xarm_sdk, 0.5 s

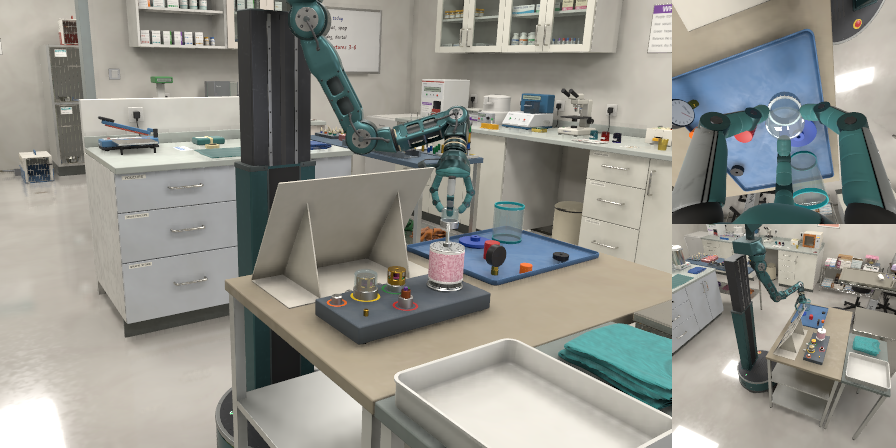R 397 253 126, 0 0 -100, -66 75 0, 42, tips 0 -28 152, 26 15 152, -26 15 152. Base. Camera 1515 -916 508, -79 56 -26, 57 82 1
arm.set_servo_cartesian([397.3, 252.9, 125.7, -179.9, -0.1, -138.4])
arm.set_gripper_position(239)
arm.move_thumb(0.0, -27.8, 152.0)
arm.move_index(25.8, 14.9, 151.9)
arm.move_middle(-25.7, 14.8, 151.6)
base.move(0.0, 0.0, 0.0)

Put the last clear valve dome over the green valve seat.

arm.set_servo_cartesian([505.4, 231.5, 169.3, -180.0, -0.4, -137.8])
arm.set_gripper_position(155)
arm.move_thumb(0.0, -13.0, 146.7)
arm.move_index(6.4, 4.3, 143.4)
arm.move_middle(-7.7, 4.4, 144.1)
